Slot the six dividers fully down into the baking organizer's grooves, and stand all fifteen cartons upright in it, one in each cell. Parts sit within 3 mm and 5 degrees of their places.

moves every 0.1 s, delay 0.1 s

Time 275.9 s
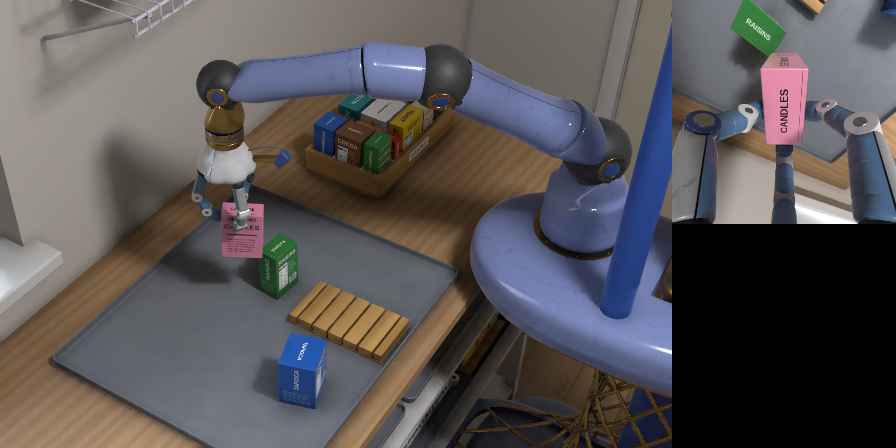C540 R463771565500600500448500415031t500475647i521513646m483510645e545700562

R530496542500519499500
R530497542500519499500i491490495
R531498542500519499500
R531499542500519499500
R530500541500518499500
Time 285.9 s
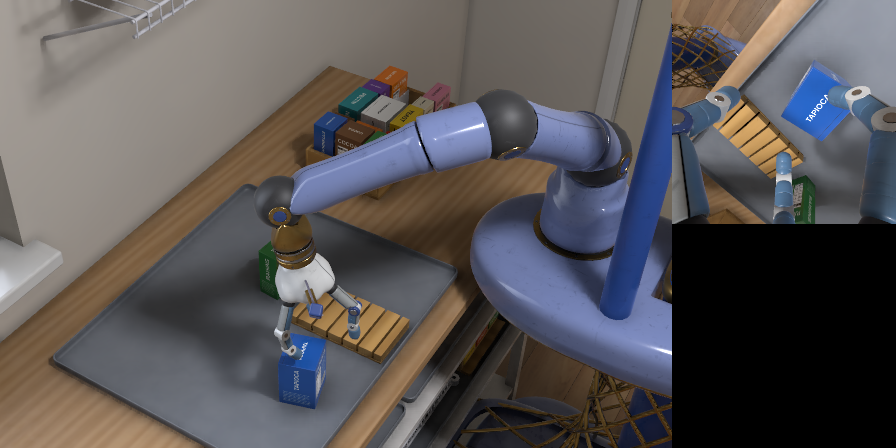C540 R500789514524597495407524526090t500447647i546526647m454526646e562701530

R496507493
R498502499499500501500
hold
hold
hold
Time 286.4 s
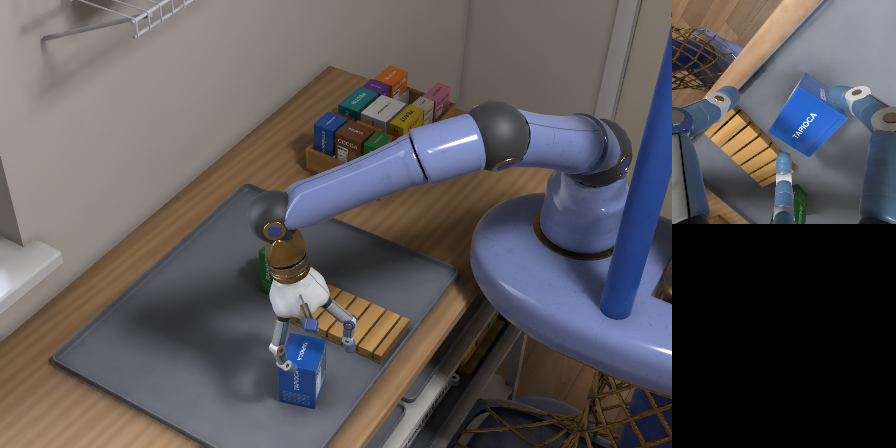C540 R498792510524597494406525524090t500447647i546526647m454526646e560705528

hold
R500504501
R500509502499500500500t500503500i498499500m503499500
R500511501t500508500i493496500m508496500
R500510500t500512500i490494500m511494500
Rt500512500i490494500m510494500
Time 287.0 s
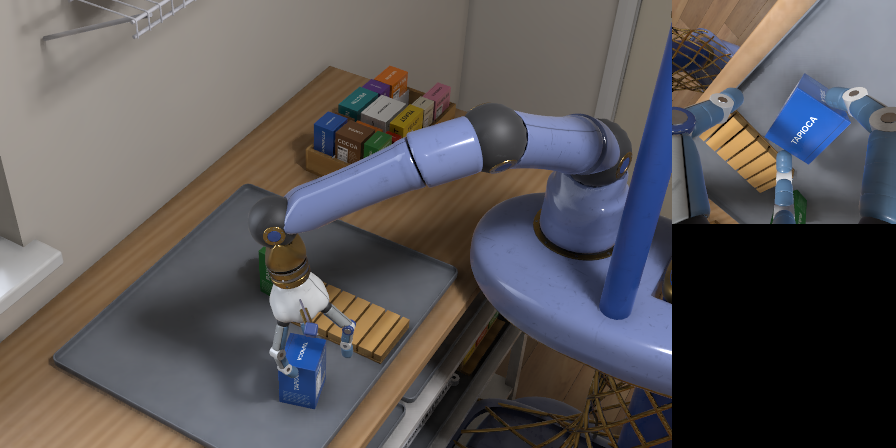C540 R498795510524597493406525524084t500450647i544525647m457525646e559705528

R501501500t500500499i498500500m502499500
R501500500t500499499i494498499m506498499
Rt500502499i490496498m511495498
Rt500505499i489495498
R500499500
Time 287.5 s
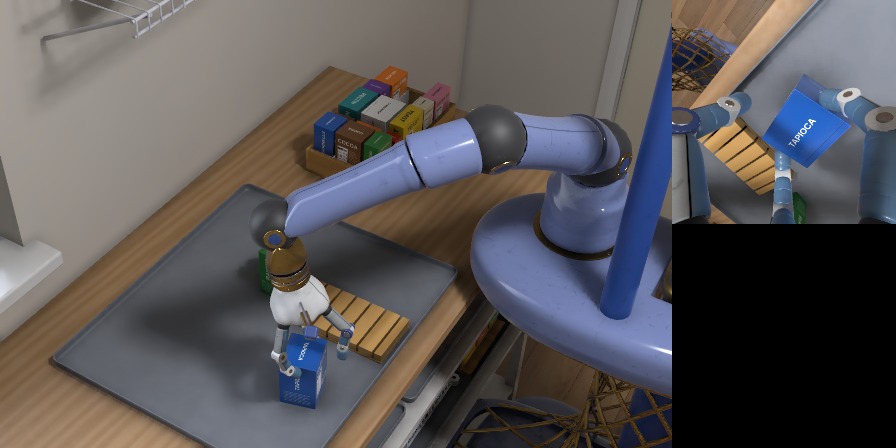C540 R498796510524597493406525524072t500458646i540521647m460521646e559706528

R500493500
R500486500
R501481500
R501481500
R500488500
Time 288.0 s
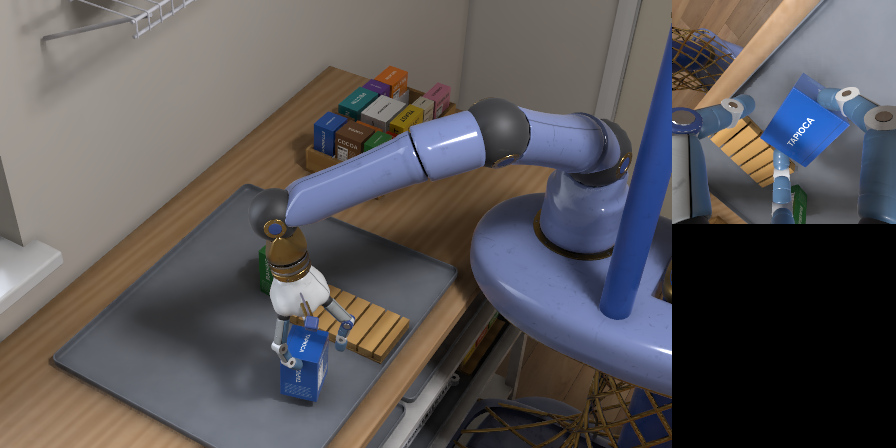C540 R499791510524597493406525524069t500461645i540520646m461519646e560704529

hold
R500499501
hold
hold
hold
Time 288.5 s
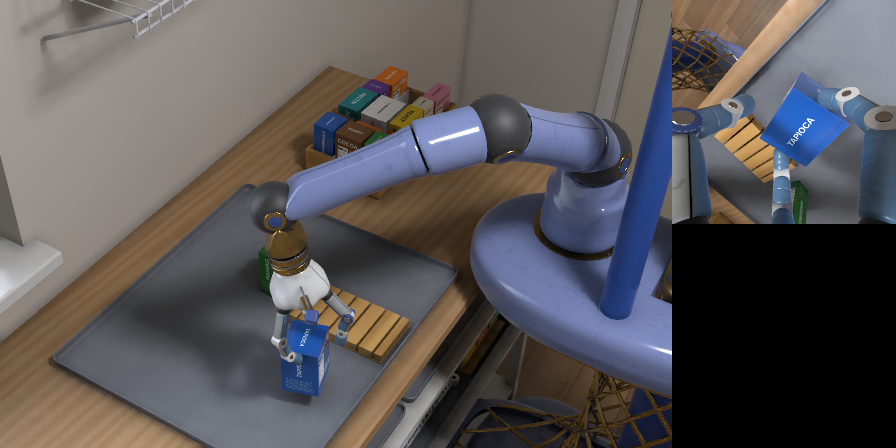C540 R499789510524597493406525524068t500461645i540520646m461519646e560702530

hold
R500498501
R501491505
R504483511e507489503
R508479524500501500500e511481507
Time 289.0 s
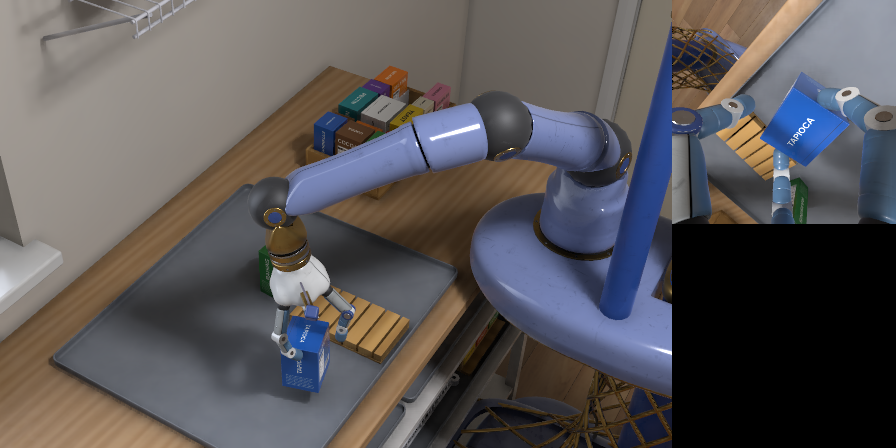C540 R499786512524597493406525524068t500461645i540520646m461519646e560702530

R511479537500502500500e513475513
R512482547500503500500e513474517
R514486551500503500500e512476519
R514489552e510479520
R514491552501502499500e508482520
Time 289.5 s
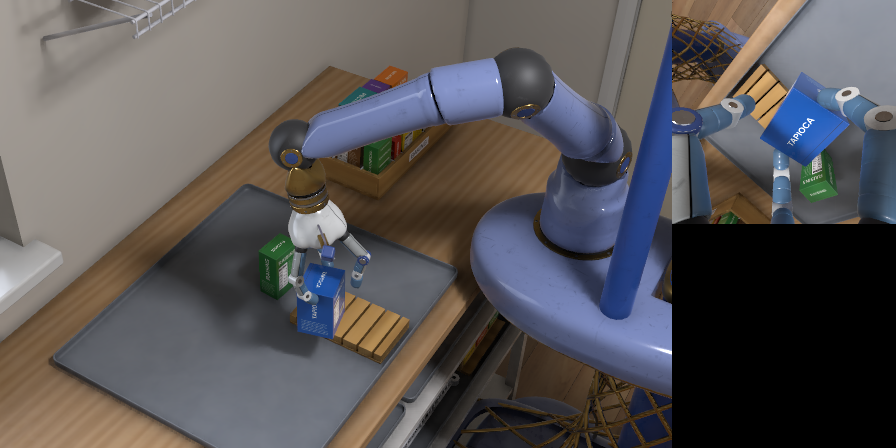C540 R505777534523597492407524528068t500461645i540520646m461519646e567689537

R515492552501503499500e507483520
R515493552500503500500e507485519
R514493552500502500500
R514493553501502499500
R515493553501503499500
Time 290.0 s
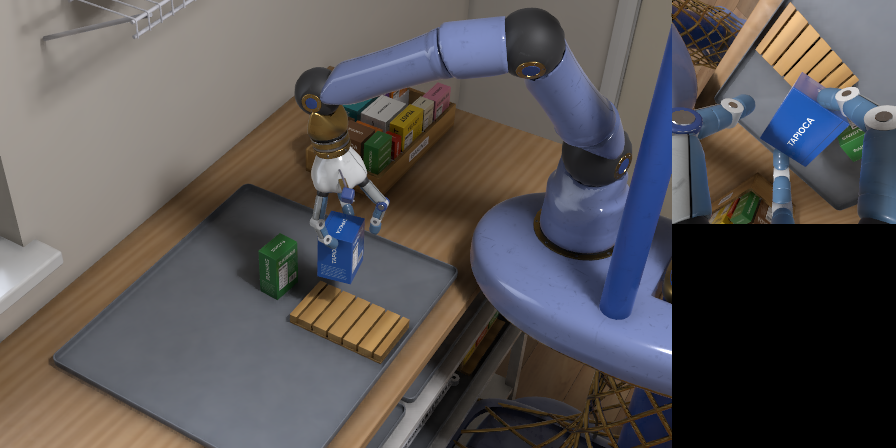C540 R512773559522597490408524531068t500461645i540520646m461519646e571680549

R515493552501503500500
R514493552501502500500e501494517
R514493552500502500500e498496516
R514493551500503500500
R514493552501503500500
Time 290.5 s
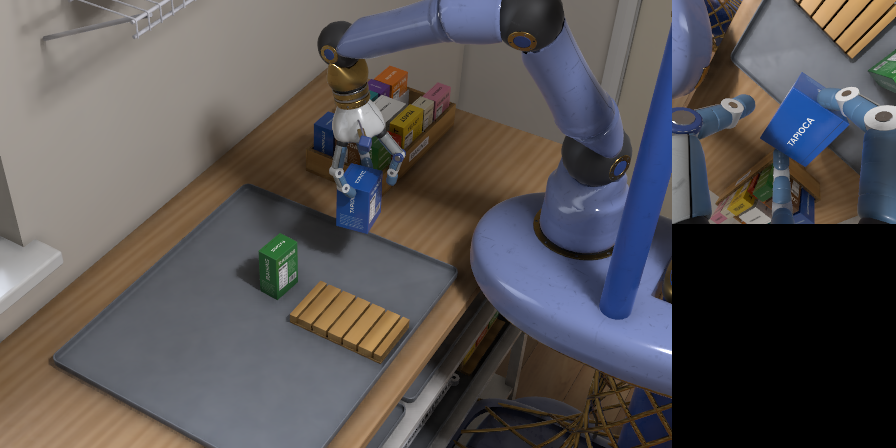C540 R520770588522597489410525536068t500461645i540520646m461519646e572675560

R514493552501502500500
R514493551501502500500
R514493551501502500500e490504517
R514493551501502499500
R514493551501503499500
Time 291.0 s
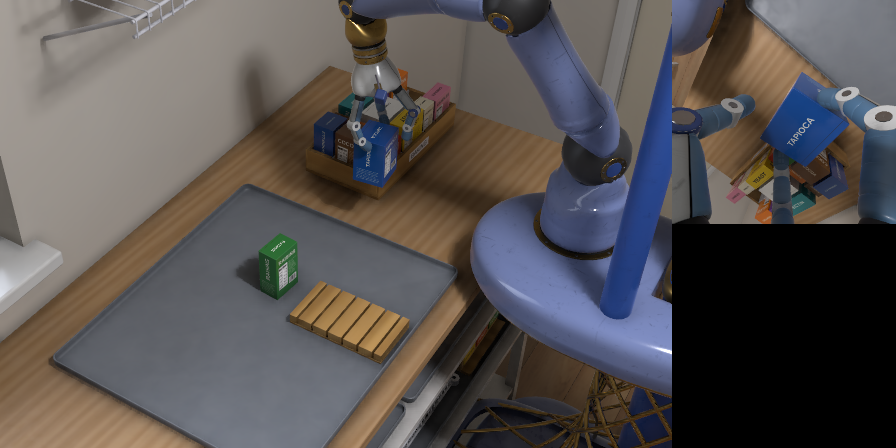C540 R529766619522597488412525540068t500461645i540520646m461519646e569675571

R515493551501503500500
R515493551501502500500
R514492552501502500500e487511527
R514492552501502500500e487513529
R514493551501502500500e489513532
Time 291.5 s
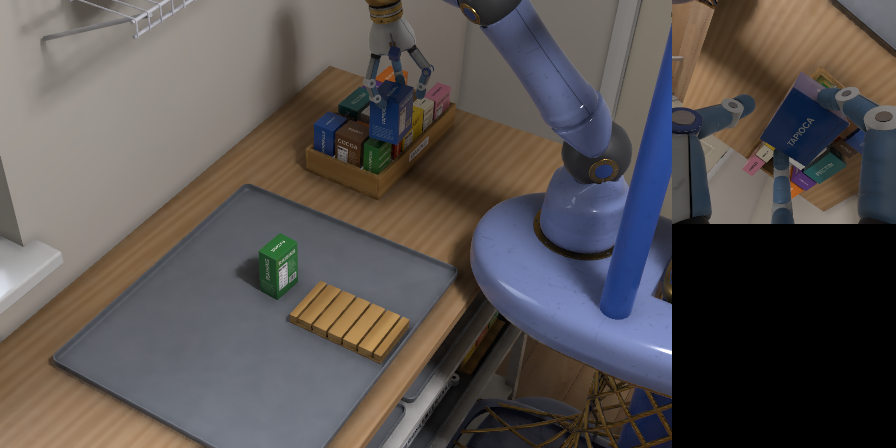C540 R537762647522597487414525544068t500461645i540520646m461519646e562680585

R514493551501503500500e492514535
R514493551501503501500e494516538
R514494551501502501500e496519540
R514495551501502500500
R514498552501503500500
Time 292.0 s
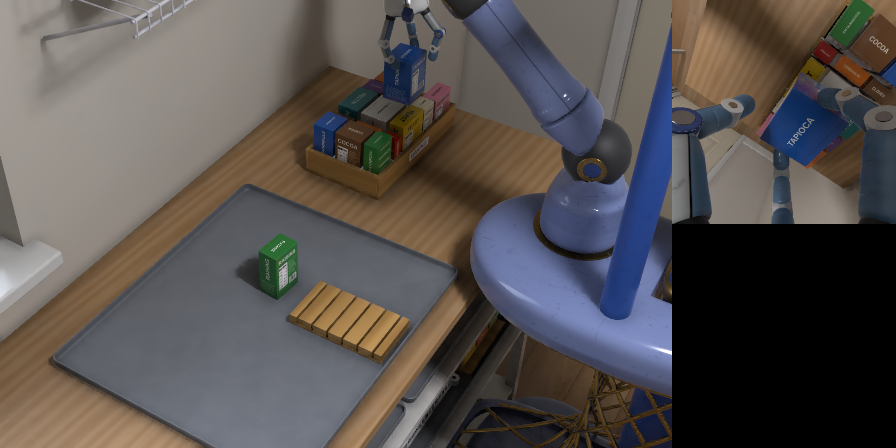C540 R544759675521597485416526548068t500461645i540520646m461519646e558689605

R514503551
R512511546501502500500
R510518538501502500500
R506520524
R502518511
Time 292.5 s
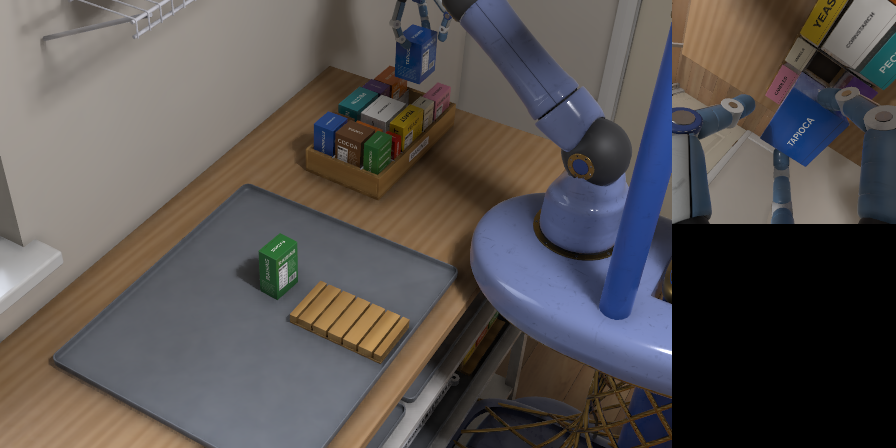C540 R551763698521596484418526551068t500461645i540520646m461519646e562704630

R499510503
hold
hold
hold
hold
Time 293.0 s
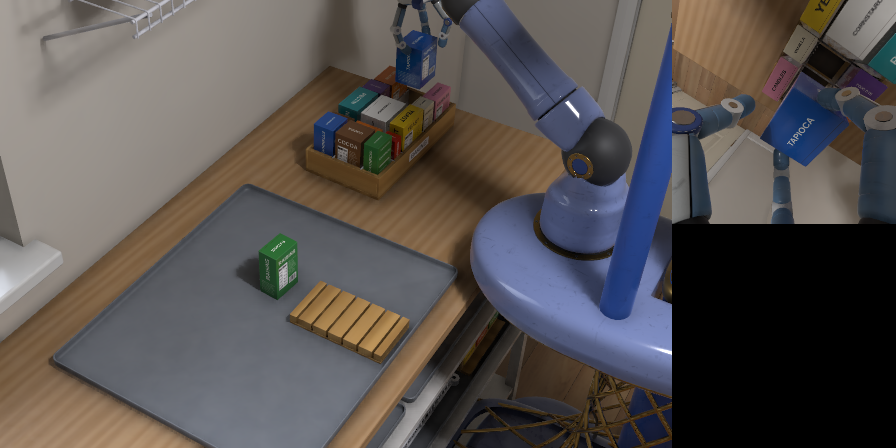C540 R552769701520597485418525552068t500461645i540520646m461519646e562707632

hold
hold
hold
R500506500500501500500
R500514499
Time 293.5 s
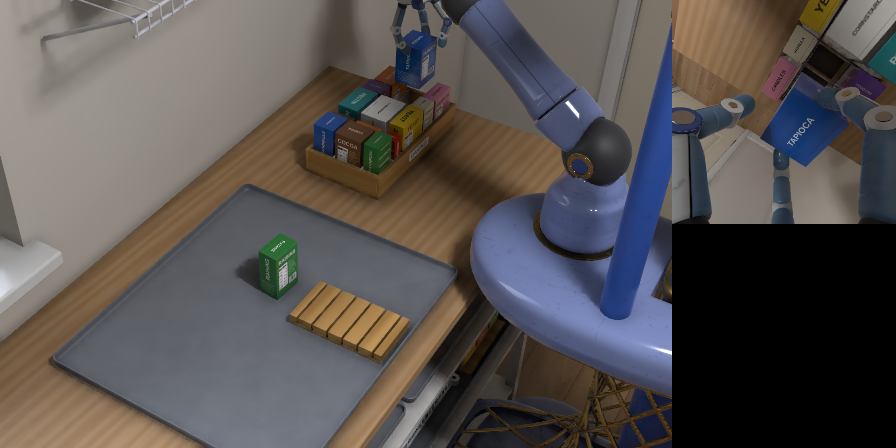C540 R552769701520597485418525552068t500461645i540520646m461519646e562707632

R499522499
R500525500e492509499
R500522500
R500516500
R500508500
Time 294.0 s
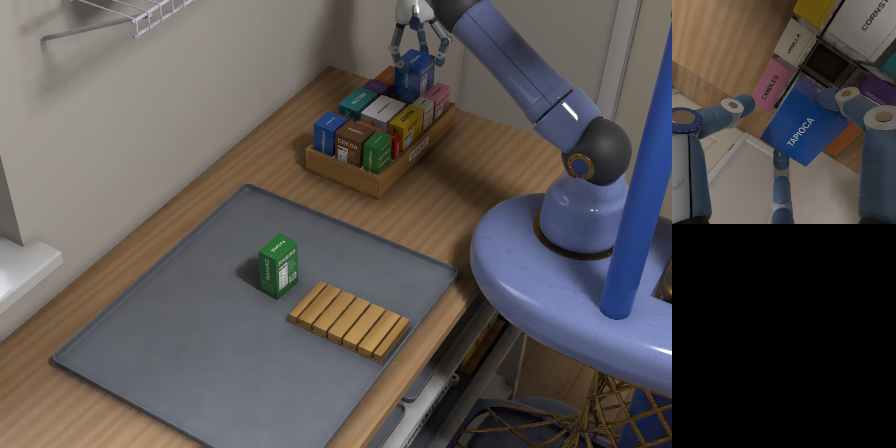C540 R551781701520597484419526552068t500461645i540520646m461519646e559710632

hold
hold
hold
hold
hold
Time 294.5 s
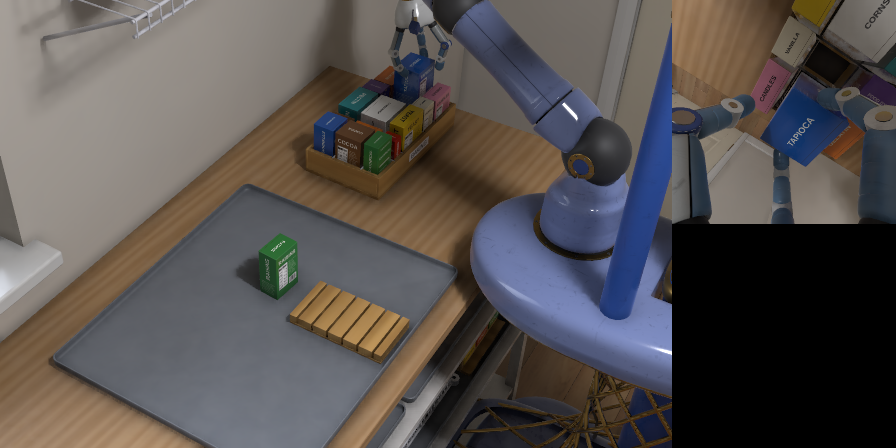C540 R551782701520597485419525553068t500461645i540520646m461519646e559711632

hold
hold
hold
hold
hold
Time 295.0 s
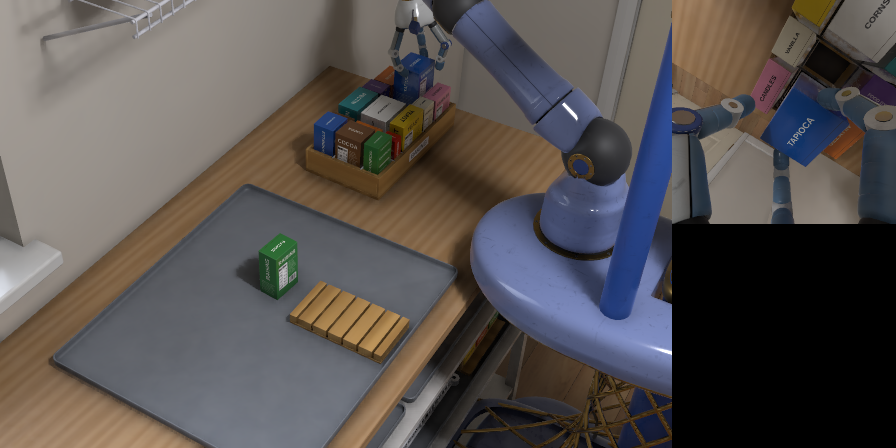C540 R551782701520597485419525553068t500461645i540520646m461519646e559711632

hold
hold
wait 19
R501500500
R502502500
R501507500
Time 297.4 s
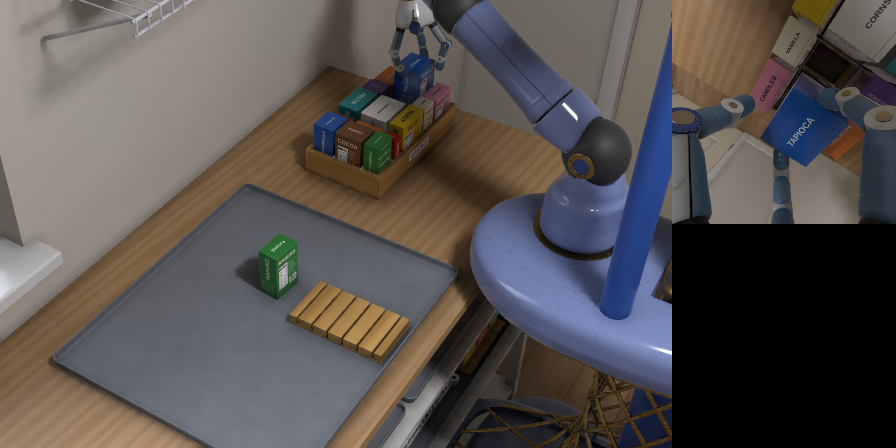C540 R552782701520597485419525552068t500461645i540520646m461519646e559711632

R500512500
R500518500
R500522500
R501521500t500496501i494500499m506500499
R502517499t500489501i501504500m498505500
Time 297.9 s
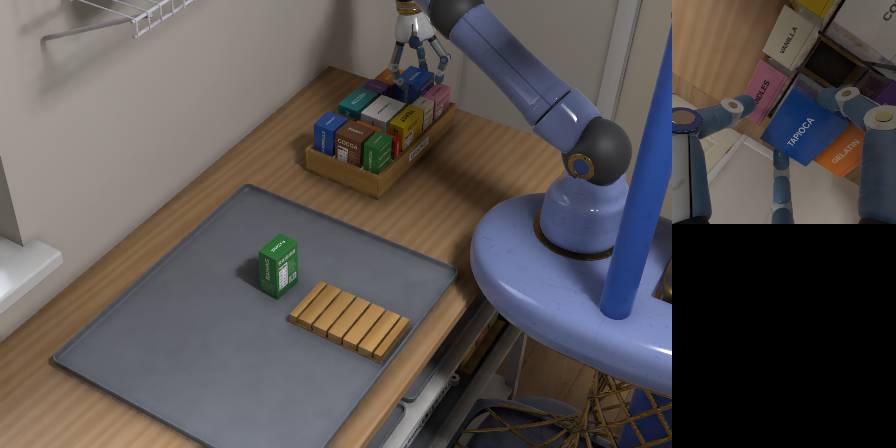C540 R552790701520597484419526552068t500461645i540520646m461519646e558714633

R501509499t500486501i506507500m493508500
R500502499t500489500i507507500m492507500
Rt500494500i506505500m494505500
R500500500i503502500m497502500
hold
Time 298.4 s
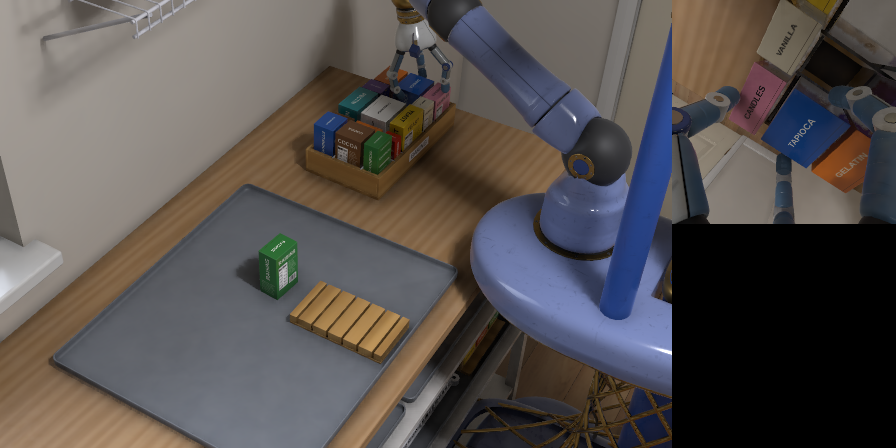C540 R552795701520597485419525552093t500446646i547527646m453527646e557715633

hold
hold
R500489500t500505500i496497500m505497500
R499480498
R494479487501500501500i496497500
R488483475t500503500i496498500m504498500e490480474
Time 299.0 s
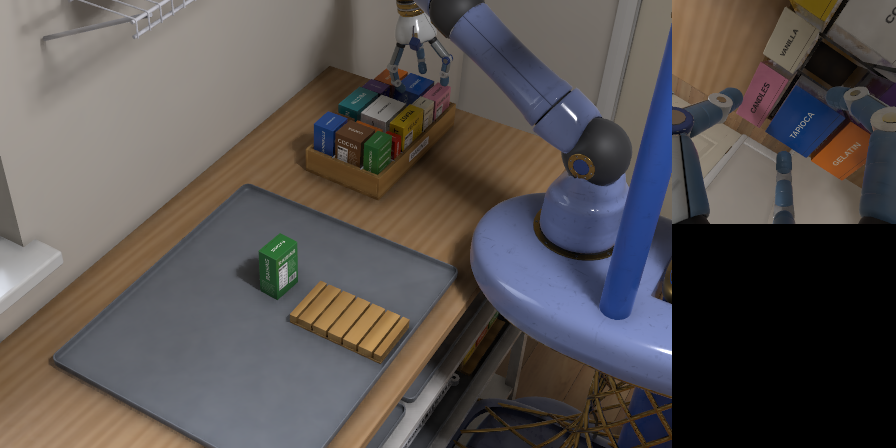C540 R552790700520597485419525553085t500450646i544525646m456525646e558713632

R482488463501501501500t500501500i498499500m501499500e487477465
R478493456501501502500e488476460
R477496453501501502500
R476499452501501501500
R476500452501501501500
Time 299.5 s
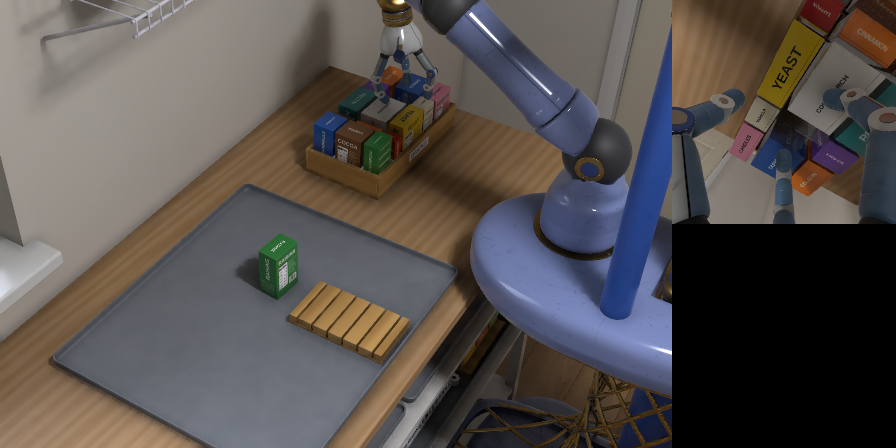C540 R542785680517598488419521554081t500451646i542524646m458524646e552700613

R477500453501501502500
R477500453e499487464
R477501453500500502500e499490464
R476502452501500502500
R476501452501501502500
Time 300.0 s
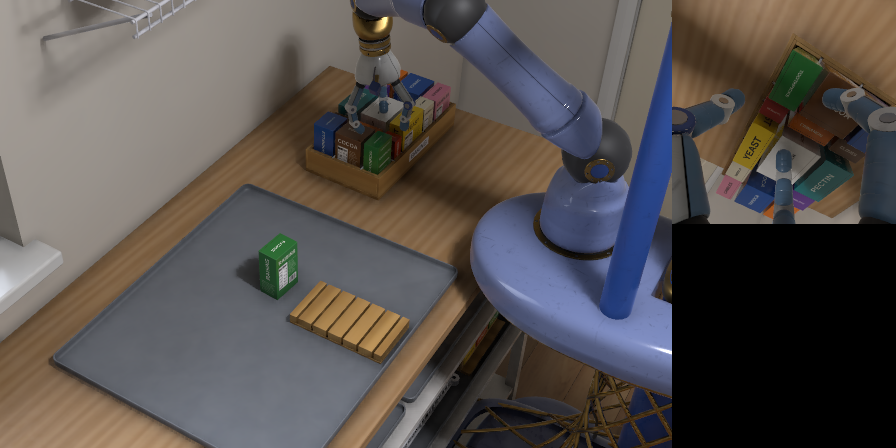C540 R527786652513599491418516556081t500451646i542524646m458524646e551691592

R477500453501501502500
R477500453501501502500
R477501453500501502500e504497471
R476501453500500502500
R476501453501500502500
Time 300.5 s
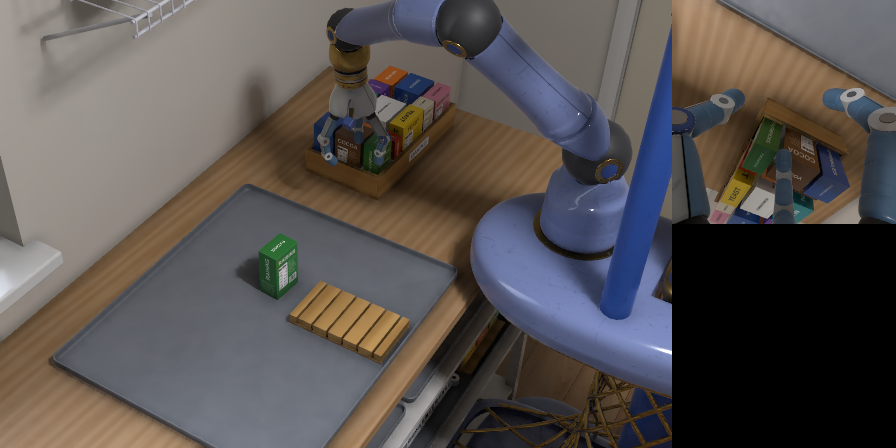C540 R514786626509599493419511557081t500451646i542524646m458524646e554687574

R477501453501501502500
R477501453501501502500e504502474
R476500453501501502500e503504474
R476501453501500502500e503505476
R477501453501500502500e502506477
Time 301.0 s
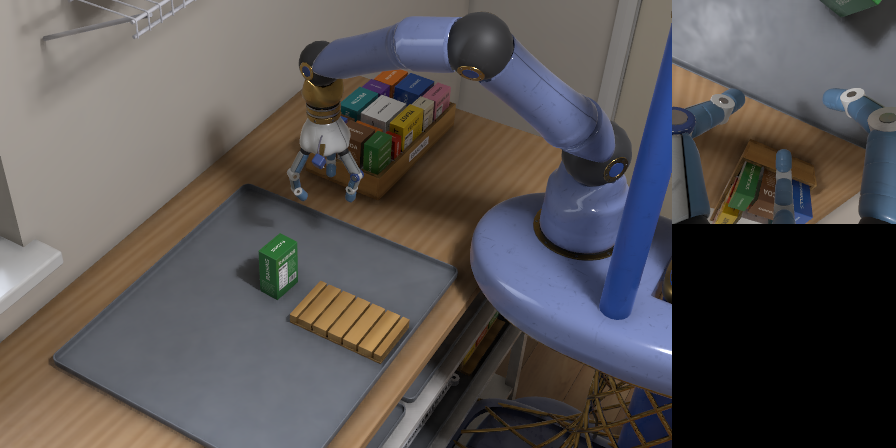C540 R501787600506600496419507559081t500451646i542524646m458524646e556687560

R476502453501501502500e501508478
R477503453501501502500e500510479
R478505456501500503500e499511480
R480507461e498512483
R486509472500500502500
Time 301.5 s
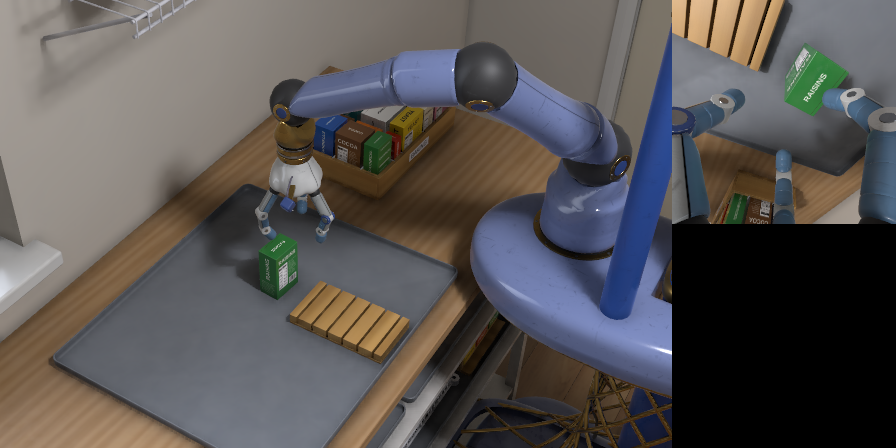C540 R488789575502600499419502559081t500451646i542524646m458524646e556693547

R492509484
R497506493
R499502498
hold
hold
hold
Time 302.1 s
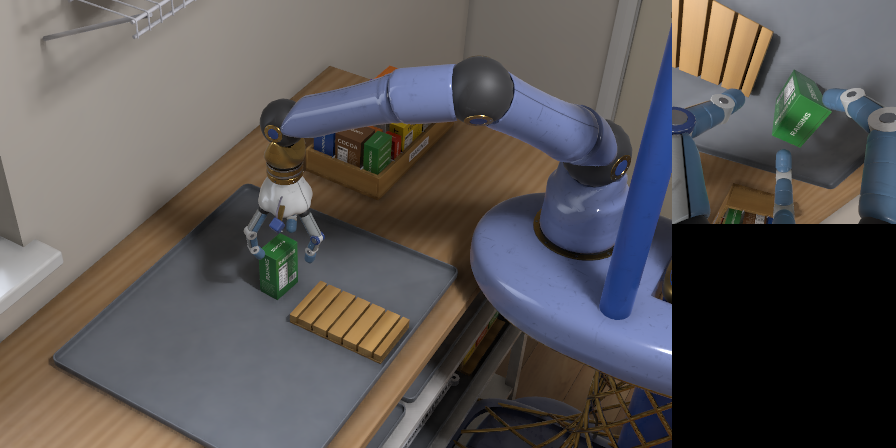C540 R485792568501600499420501559081t500451646i542524646m458524646e555696544

R500504501
R500509501501500501500t500503500i497499500m503499500
R500511501t500508500i493496500m507496500
R500509500t500512500i490494500m510494500
R500505501t500512500i490494500m510494500
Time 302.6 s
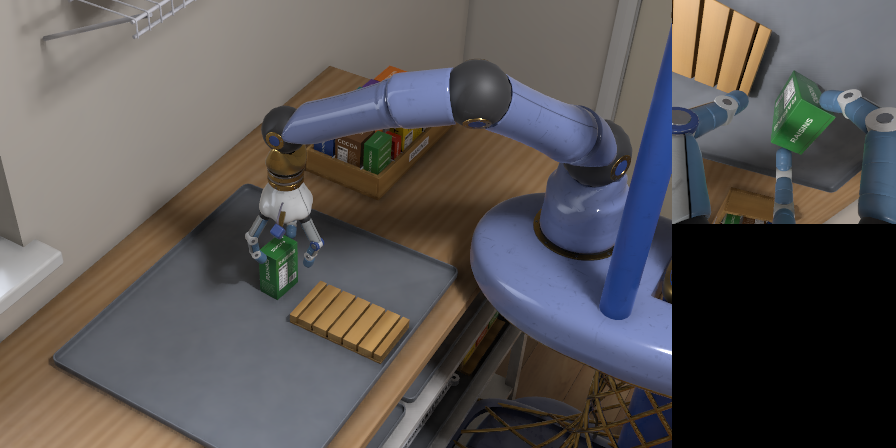C540 R485796568500600500420500559071t500457646i538522647m462522646e554697543

R500502500t500501500i497499500m503499500
Rt500500499i493498498m506498498
Rt500502498i489495497m510496497
hold
R500499500
